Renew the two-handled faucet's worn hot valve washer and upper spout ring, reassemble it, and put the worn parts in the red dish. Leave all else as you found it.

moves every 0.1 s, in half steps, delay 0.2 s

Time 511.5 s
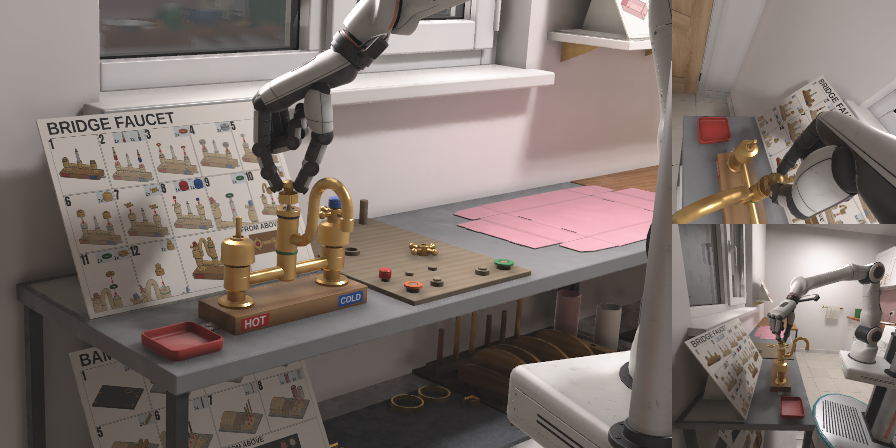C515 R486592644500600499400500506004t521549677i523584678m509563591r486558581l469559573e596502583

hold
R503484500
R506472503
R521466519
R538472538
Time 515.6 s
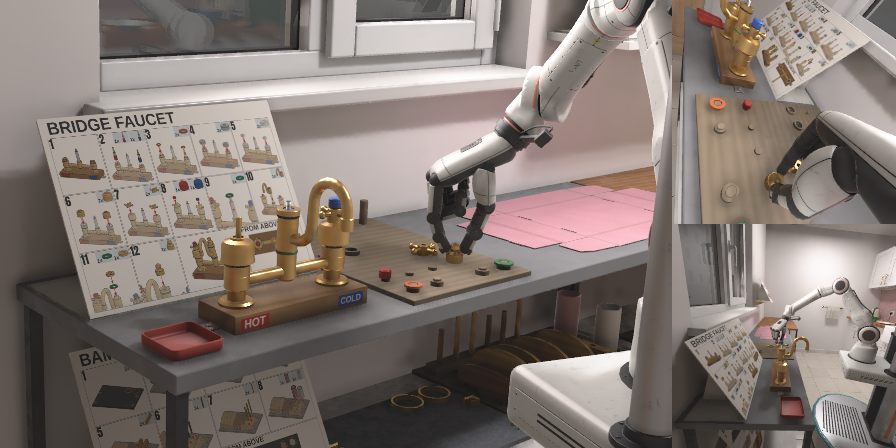C515 R555631708500600500400500506005t521549677i522585678m509564590r485560581l469559573e604518622

Rt500498500i500502500
R500496497t500497500i499503500
R500488497t500495500i499504500m500500503r500498503l500499502
R501476499m500496506r501496505l501496505
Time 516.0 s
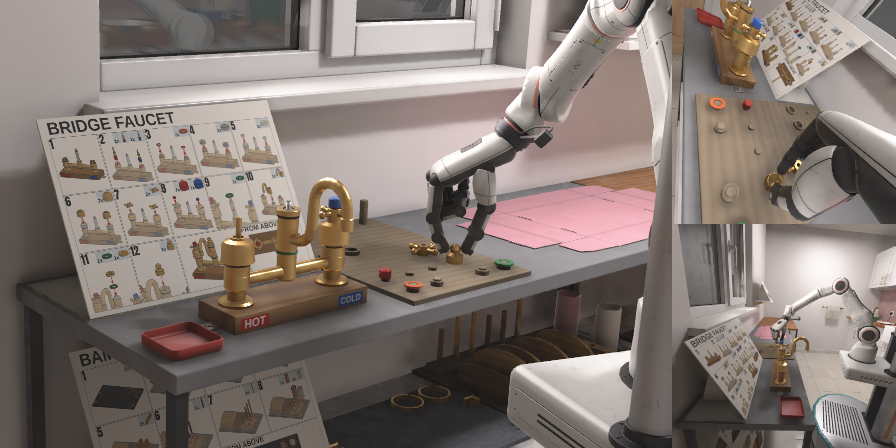C515 R555631708500600500400500506008t521546677i523587678m509564590r485560581l469559573e604518622

R501458499m500498510r500498508l501498507
R501446499m500500505r500500506l501499505
R501440499m500500503r500500503
R500442500m500499505r500500503l500500502
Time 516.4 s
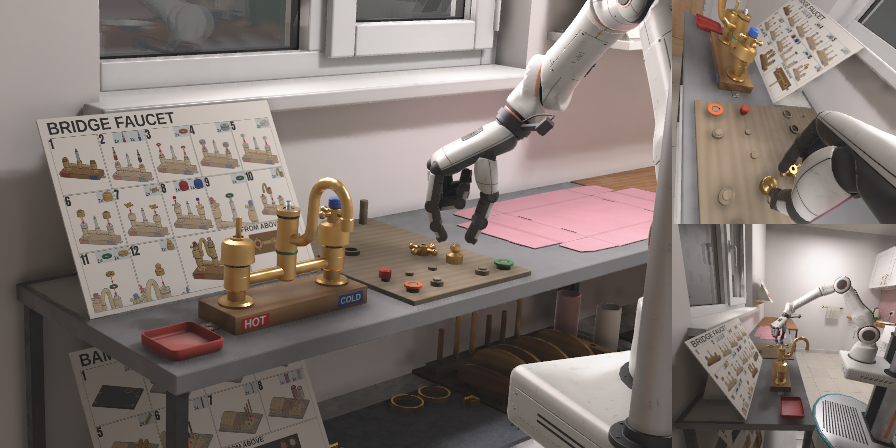C515 R555624707500600500400500506013t521542677i522591678m509561598r486557588l469556579e604516620

R500458500r500500503l500500502
R500472497r500500503l500500503
R501486499m500501502r500500503l501500502
Rl501500502
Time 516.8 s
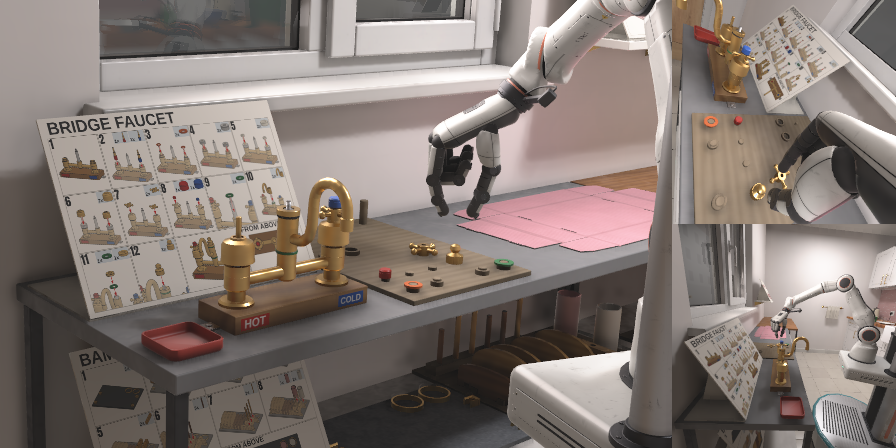C515 R555614708500600500400500506013t521542677i522591678m509560603r486557592l469556582e605514616

Rm500502502
hold
hold
Rt500494501i500508502m499500506
Rt500477503i501524503m498507531
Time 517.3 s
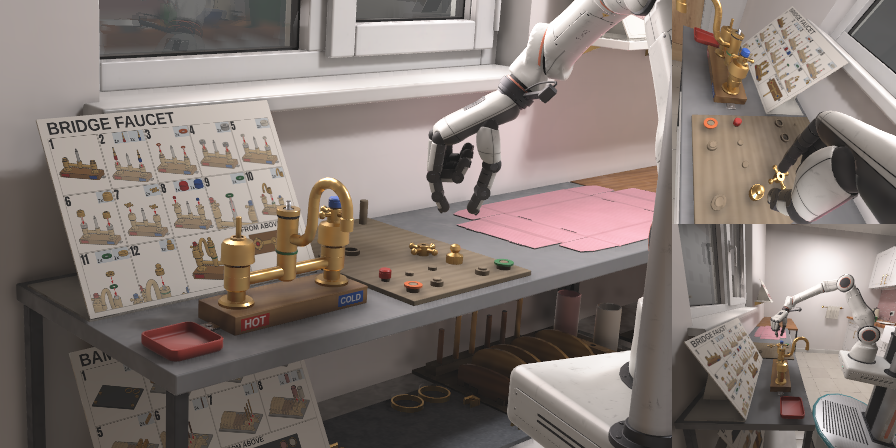C515 R555613708500600500400500506014t521542677i522591678m509562605r486557594l470556585e605513616

Rt500459502i505539502m496539561
Rt501457498i510542497m498571560
Rt501467495i509531495m502566534
Ri507516496m504547508
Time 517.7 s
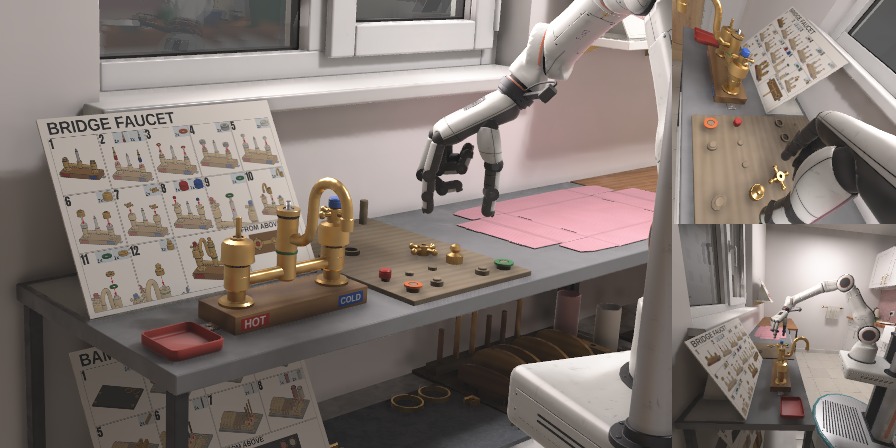C515 R555613708500600500400500506094t521502679i527633681m505601670r486557594l470556585e605513616

Rm502522500
hold
Rm500503500
R501496499t500502501i500494501m500496500
